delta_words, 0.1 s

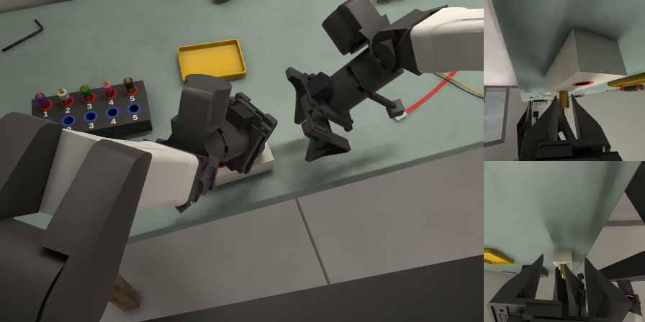R 121 616 373, -64 75 -15, 17 -6 -98, 75. L 30 617 356, 58 57 59, -71 0 70, 26. Camera 668, 2 88 47, 100 -2 0

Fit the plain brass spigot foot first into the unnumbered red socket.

R right 0 L right 0 close 20
